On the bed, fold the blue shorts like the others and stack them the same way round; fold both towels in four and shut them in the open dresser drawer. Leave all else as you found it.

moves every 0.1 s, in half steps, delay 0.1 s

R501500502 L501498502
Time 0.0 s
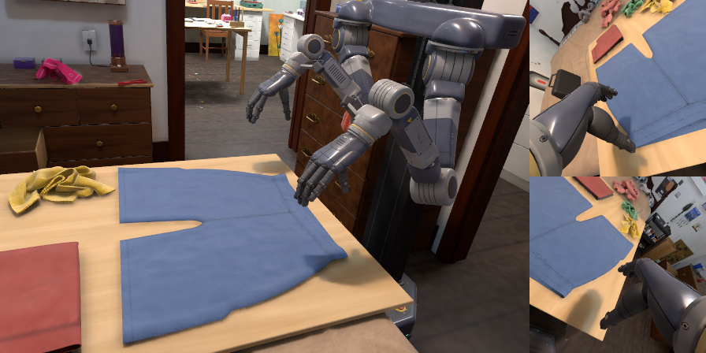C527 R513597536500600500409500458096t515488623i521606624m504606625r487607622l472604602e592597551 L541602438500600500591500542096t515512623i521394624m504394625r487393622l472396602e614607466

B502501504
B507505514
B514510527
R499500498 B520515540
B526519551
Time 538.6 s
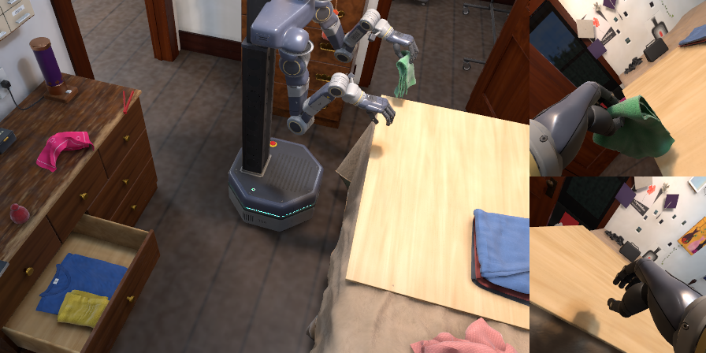C548 R619777578542591492589457483029t515525624i521569625m504569625r487569622l472571610e544808607 L656763659544587478420549535007t513464624i521442625m505441625r488445622l472445609e603794724

L499498506503484503500
L497498505502486500500t504482493
L497498503502492500500
hold
hold
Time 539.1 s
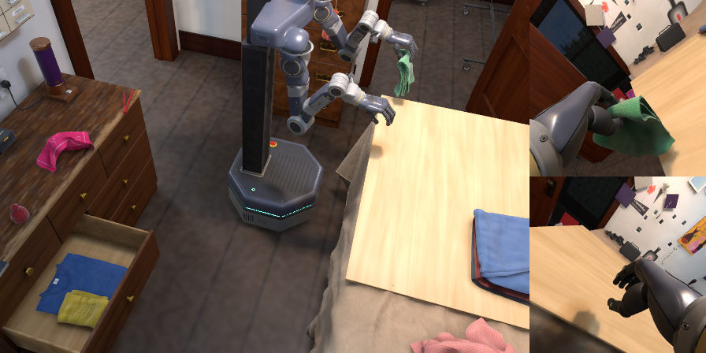C548 R619777578542591492589457483029t515525624i521569625m504569625r487569622l472571610e544808607 L657763661545588487415547524007t513464624i521442625m505441625r488445622l472445609e607792721

L498500502
hold
hold
hold
hold
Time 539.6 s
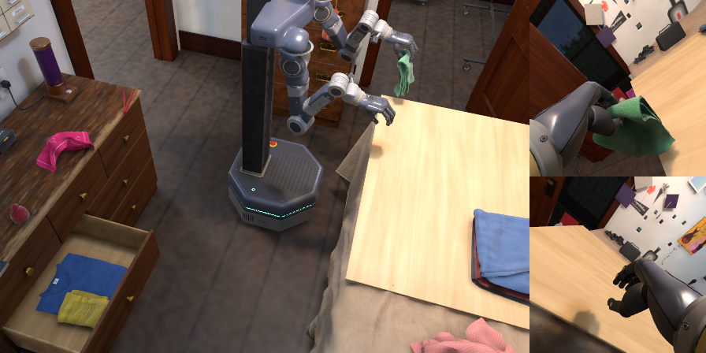C548 R619777578542591492589457483029t515525624i521569625m504569625r487569622l472571610e544808607 L656763661545588487415547525007t513464624i521442625m505441625r488445622l472445609e607792721

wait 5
B500500499
B501498495
B502496489
B504493482
B505491476
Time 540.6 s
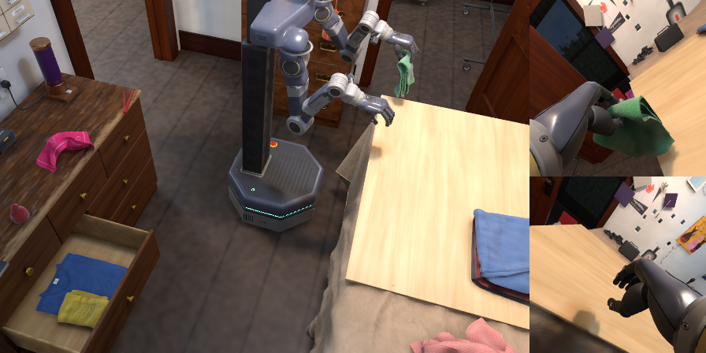C548 R618777575541591491588457481029t515525624i521569625m504569625r487569622l472571610e543808605 L657763657545588485416547527007t513464624i521442625m505441625r488445622l472445609e609792717

B506488470
B507486464
B508484457
B509483452
B510480447
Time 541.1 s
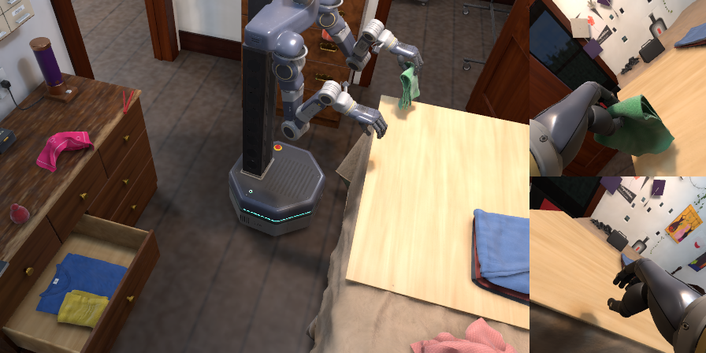C548 R606777555540591485585457469029t515525624i521569625m504569625r487569622l472571610e535808594 L656763631542588480420547538007t514464624i521442625m505441625r488445622l472445609e617792695

B511478442
B511476437
B512475433
B513474430
B513472427
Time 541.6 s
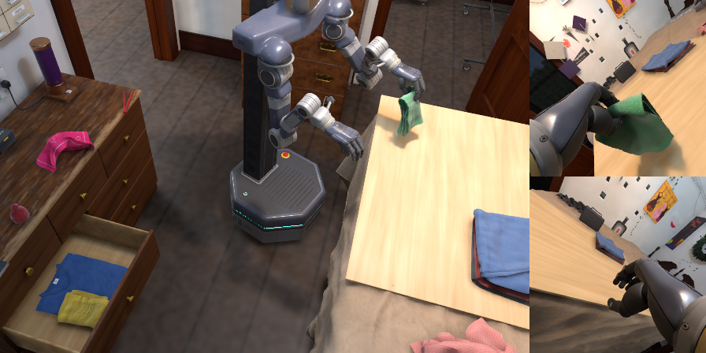C548 R579777525535591476575457450029t515525624i521569625m504569625r487569622l472571610e519808580 L646763587536588470432547556007t514464624i521442625m505441625r488445622l472445609e623792657

B513471424
B514470421
B515470419
B515469418
B514468418
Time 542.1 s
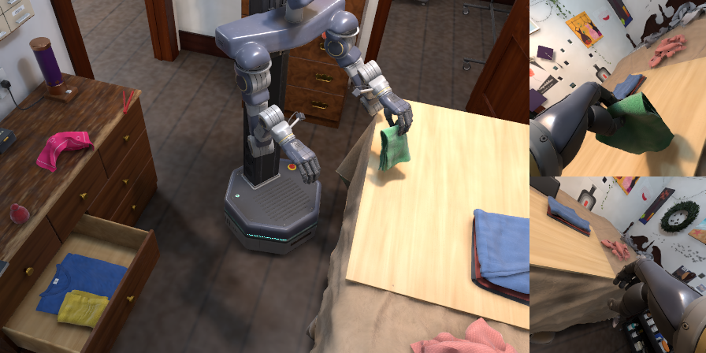C548 R536777497527591467557458429029t515525624i521569625m504569625r487569622l472571610e495808568 L618763537526588461451547574007t515464624i521442625m505441625r488446622l472445609e618792610

B514468417
B514469417
B515469418
B515469420
B514470421
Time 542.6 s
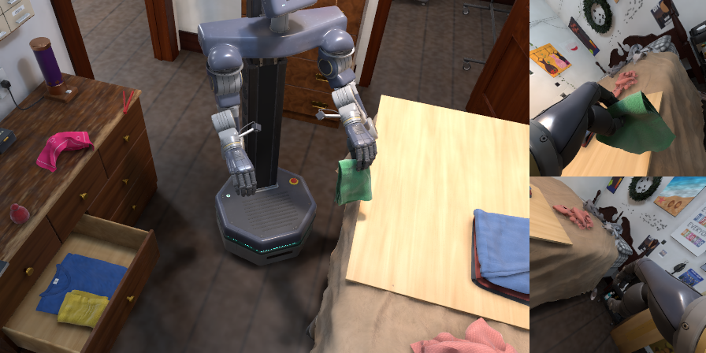C548 R484777484515590460532457415029t515525624i521569625m504569625r487569622l472571610e468808563 L575763495512588455477547585007t515463624i521442625m504441625r488446622l472445609e598792565

B513471423
B513472426
B513474430
B512475433
B511476437
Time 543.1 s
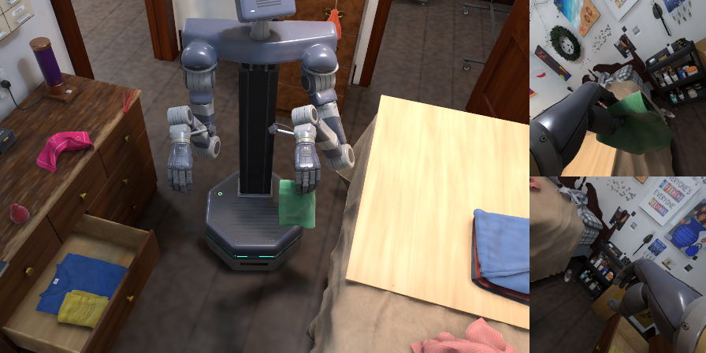C548 R436777486503591458506457410029t515525624i521569625m504569625r487569622l472571610e443808567 L526763472499588453502547588007t516463624i521442625m504441625r488446622l472445609e569792533

R502498502 B511478442
B510480447
B509482452
B508484458
B507487463
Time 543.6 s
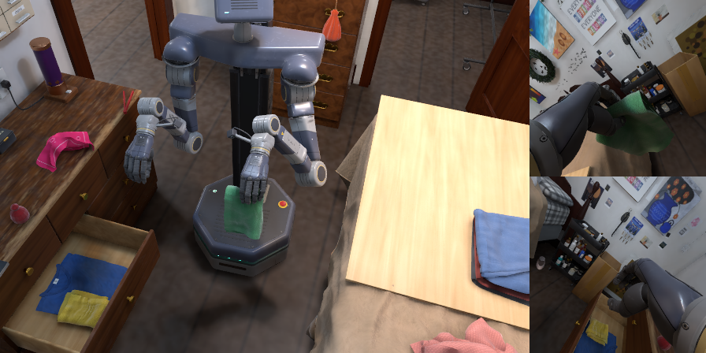C548 R402777497494591458487457410029t515525624i521569625m504569625r487569622l472571610e427808574 L487763464489588454521547586007t516463624i521442625m504441625r488446622l472445609e543792515

B506489469
B505491475
B504493482
B502496489
B501498495
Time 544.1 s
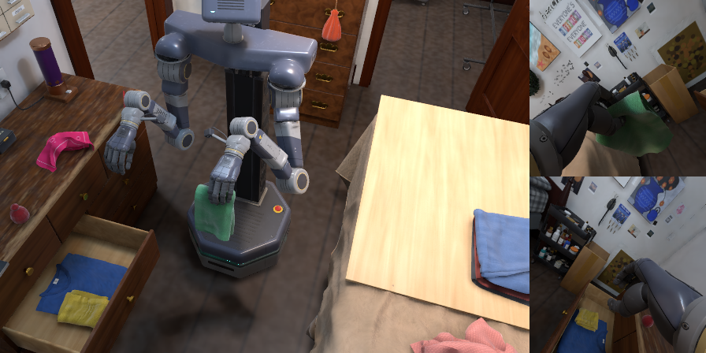C548 R387777504490591459478457412029t515525624i521569625m504569625r487569622l472571610e421808578 L468763463485588456529547583007t516463624i521442625m504441625r488446622l472445609e531792509

B501501496
B502504492
B504507485
B506510478
B508514471
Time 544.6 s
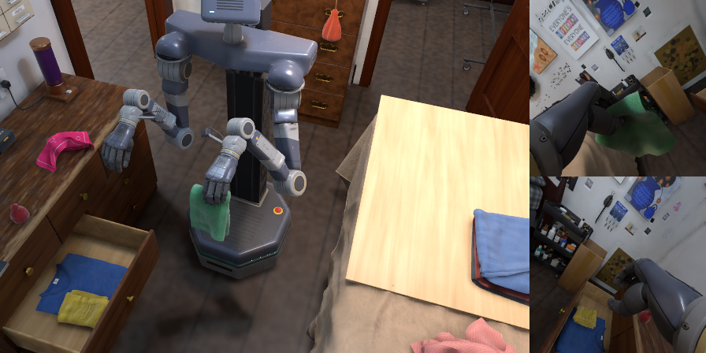C548 R386777505489590459476457413029t515525624i521569625m504569625r487569622l472571610e421808578 L466763462483588456531547582007t516463624i521442625m504441625r488446621l472445609e530792507

B510517465
B512519458
B514522452
B515524447
B516526442
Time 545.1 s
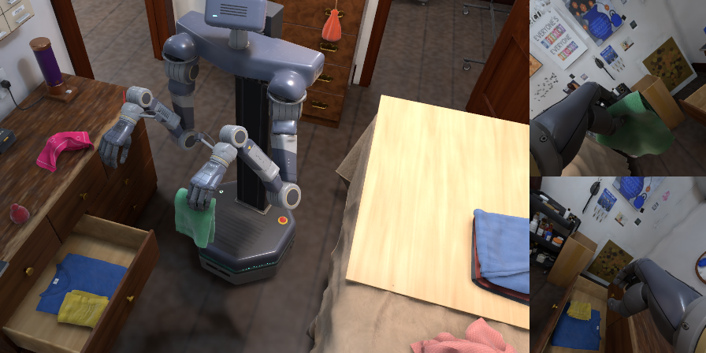C548 R381777511483590461463457417029t515525624i521569625m504569625r487569622l472571610e427808577 L454763456477588459543547577007t517463624i521442625m504441625r488446621l472445609e524792491

B518529438
B520531433
B521532429
B522533426
B523535423
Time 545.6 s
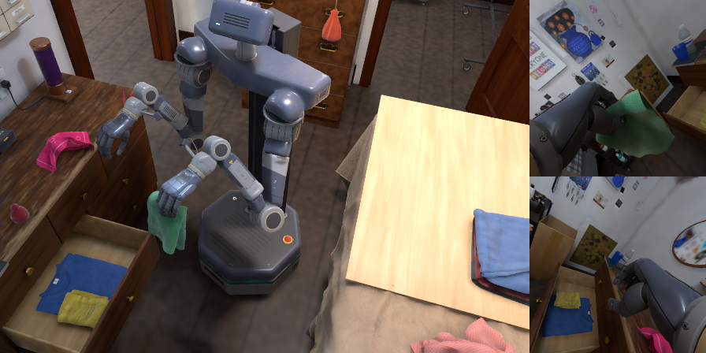C548 R375777521474590467444457429029t515525624i521569625m504569625r487569622l472571610e435808575 L432763450468588466561547564007t517463623i521441625m504441625r488446621l472445609e508792467

B524536421
B524536419
B524536418
B524537417
B525537417
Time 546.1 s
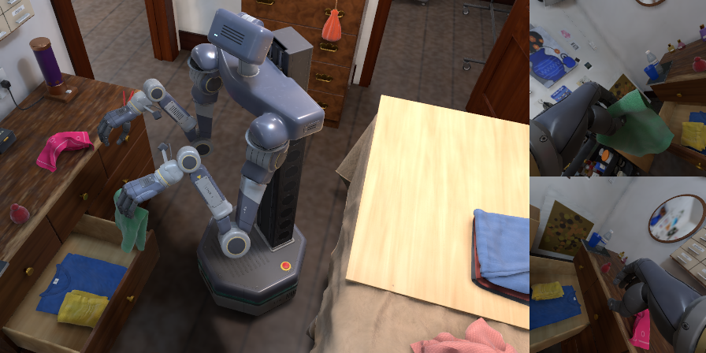C548 R371777538464591477424457452029t515525624i521569625m504569625r487569622l472571610e447808567 L401763452458588479579547540007t517463623i521441625m504441625r488446621l472445609e475792440

B525537418
B524536420
B523535422
B522534424
B522533426
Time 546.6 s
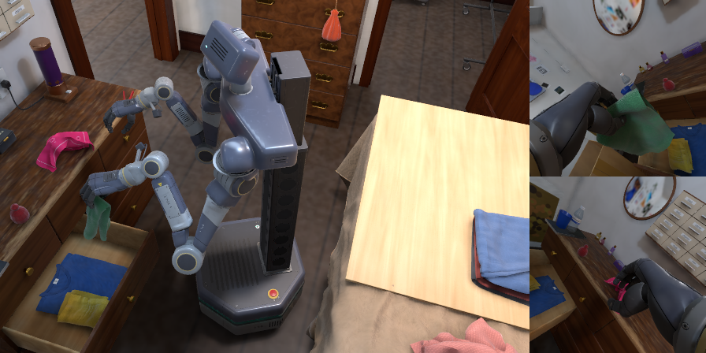C548 R373777553459591489412457477029t515525624i521569625m504569625r487569622l472571610e454808558 L375763462454588493587547514006t518463623i521441625m504441625r488446621l472445609e442792428

B521532430
B519530434
B517528438
B516526443
B515524449
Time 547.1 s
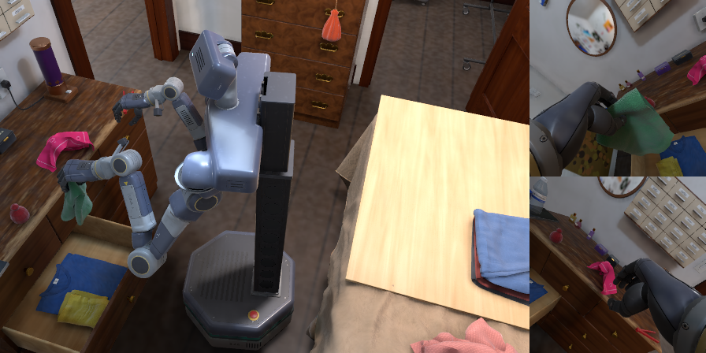C548 R377777565457591500409457501029t515525624i521569625m504569625r487569622l472571610e457808549 L356763477453588505588547491006t518463623i521441625m504442625r488446621l472445609e414792427

B513521454
B511518460
B509515466
B508513473
B506510480
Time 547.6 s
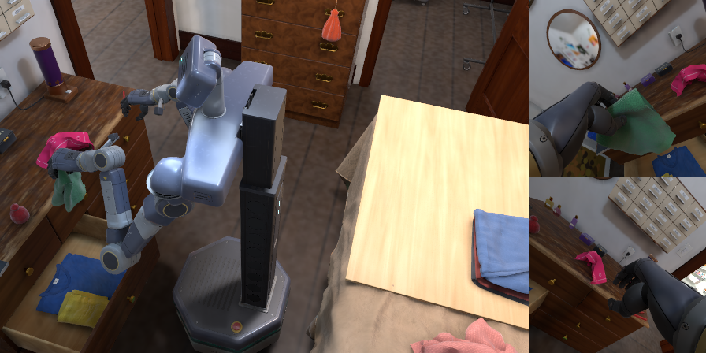C548 R382777571458591507411457515029t515525624i521569625m504569625r487569622l472571610e458808544 L347763488455588512585547478006t518463623i521441625m504442625r488446621l472445609e397792429

B504507486
B501503493
hold
hold
hold
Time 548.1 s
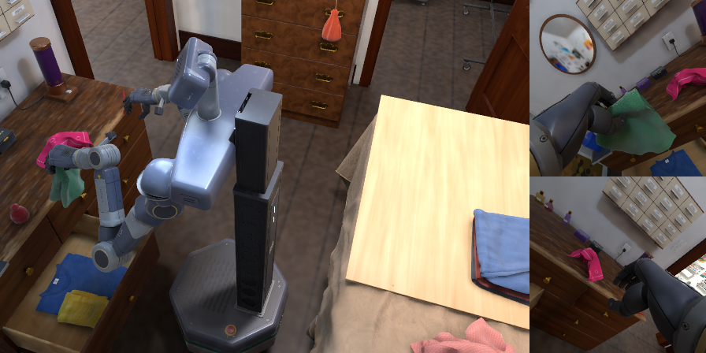C548 R383777573458590509411457518029t515525624i521569625m504569625r487569622l472571610e458808543 L345763490455588514585547475006t518463623i521441625m504442625r488446621l472445609e394792430

hold
hold
hold
hold
hold
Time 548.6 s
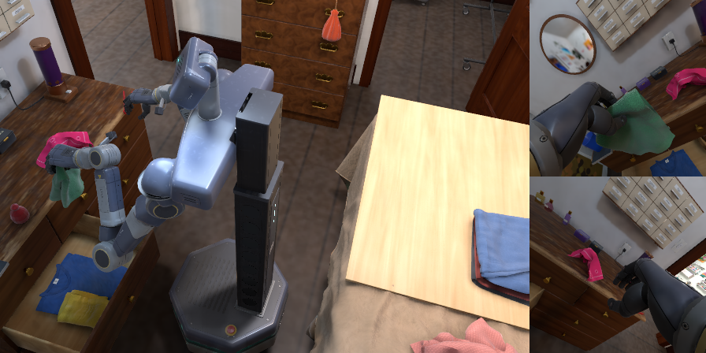C548 R383777573458591509411458518029t515525624i521569625m504569625r487569622l472571610e458808543 L345763490455588514585547475006t518463623i521441625m504442625r488446621l472445609e394792430

hold
hold
hold
hold
hold
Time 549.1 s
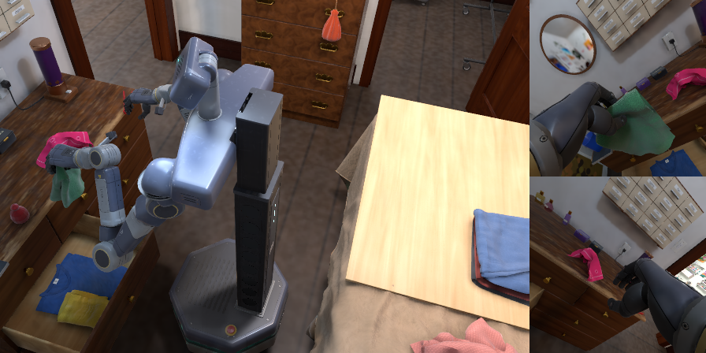C548 R383777573458591509411457518029t515525624i521569625m504569625r487569622l472571610e458808543 L345763490455588514585547475006t518463623i521441625m504442625r488446621l472445609e394792430

hold
hold
hold
hold
hold
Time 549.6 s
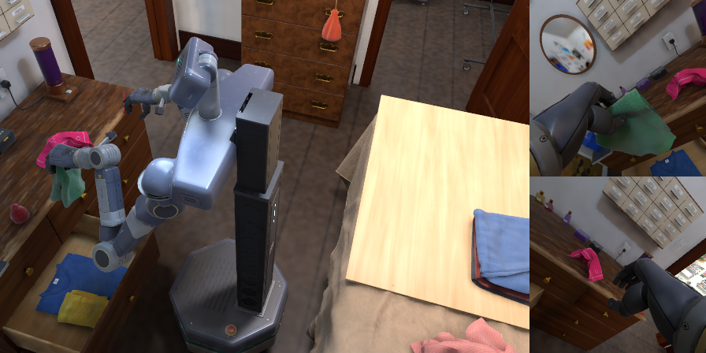C548 R383777573458591509411457518029t515525624i521569625m504569625r487569622l472571610e458808543 L345763490455588514585547475006t518463623i521441625m504442625r488446621l472445609e394792430

hold
hold
hold
hold
hold
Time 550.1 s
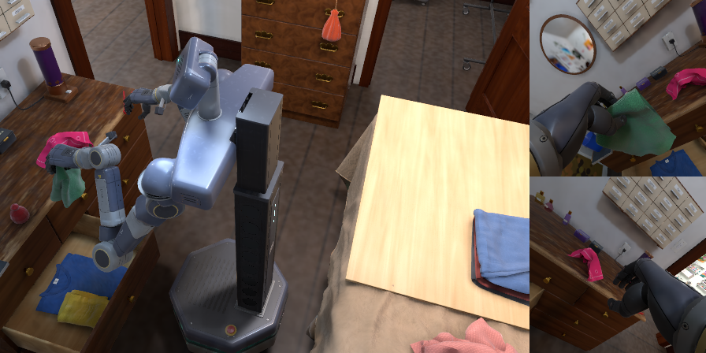C548 R383777573458591509411457518029t515525624i521569625m504569625r487569622l472571610e458808543 L345763490455588514585547475006t518463623i521441625m504442625r488446621l472445609e394792430

hold
hold
hold
hold
hold
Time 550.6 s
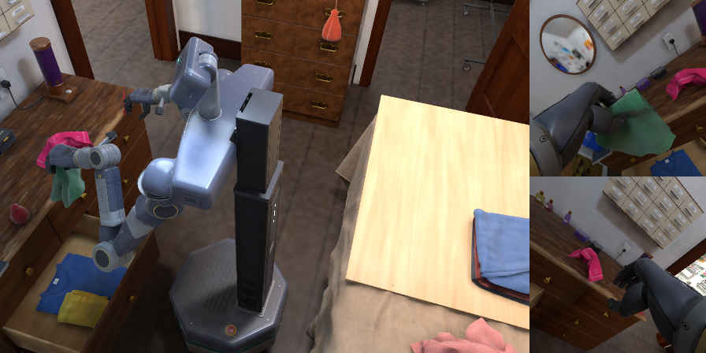C548 R383777573458591509411457518029t515525624i521569625m504569625r487569622l472571610e458808543 L345763490455588514585547475006t518463623i521441625m504442625r488446621l472445609e394792430

hold
hold
hold
hold
hold
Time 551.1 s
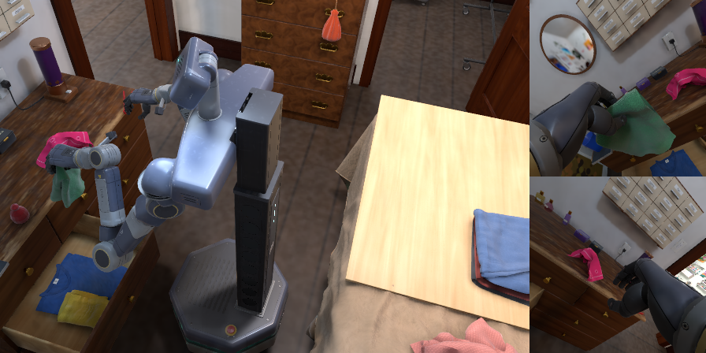C548 R383777573458591509411457518029t515525624i521569625m504569625r487569622l472571610e458808543 L345763490455588514585547475006t518463623i521441625m504442625r488446621l472445609e394792430

hold
R502502500 L502502500
R502512500e500512500 L502512500e500512500
R502524498e496526501 L502524498e498524500
R502534498e496536501 L502534498e496536501
R500542500e502542500 L500540500e502542500
R502550500e513544497 L502550500e511548498
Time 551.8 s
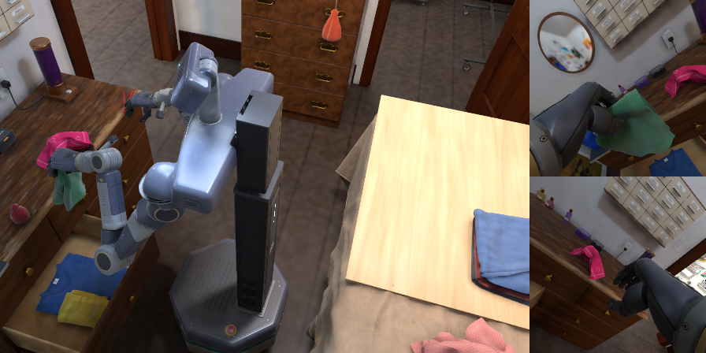C548 R383782573458591509411458518029t515525624i521569625m504569625r487569622l472571610e458813543 L345768490455588514585547475006t518463623i521441625m504442625r488446621l472445609e395797429

R502548498e511542496 L502548498e511548498
R502542498e502540498 L502540498e502542500
R502538500e498540500 L502538498e498540500
R502540500e500540500 L502540500e500540500
R502538500e498540502 L502538500e498538500
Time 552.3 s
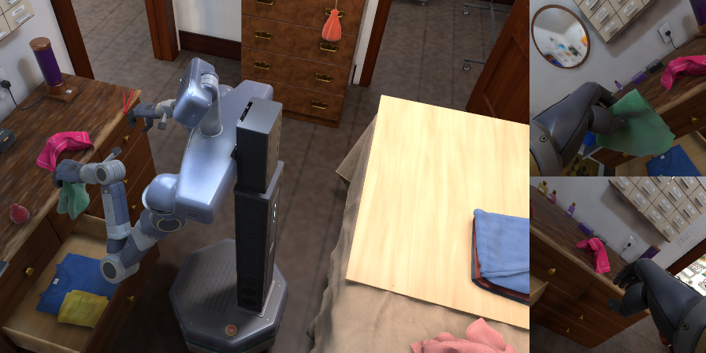C548 R383796573458590509411457518029t515525624i521569625m504569625r487569622l472571610e460827542 L345782490455588514585547475006t518463623i521441625m504442625r488446621l472445609e396812429

R502538500e498540502 L502538498e498538500
R500538498e498540500 L502538498e500540500
R500540498e500540500 L502540500e502542500
R502540500e500540500 L502540500e500540500
R502540500e498540500 L502538498e498540500
